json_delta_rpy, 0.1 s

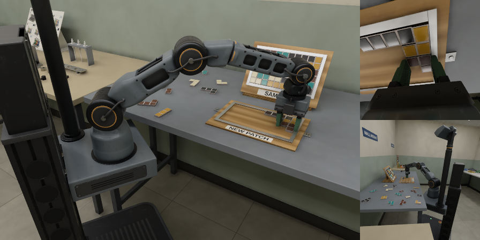R 609 -243 24, 1 1 -100, 51 -86 0, 48. Base. Camera -66 -810 500, 37 79 -50, 90 -43 -1

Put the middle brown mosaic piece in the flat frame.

{"arm": {"position": {"x": 0.4, "y": 0.2, "z": 0.0}, "grip": 0.67}}
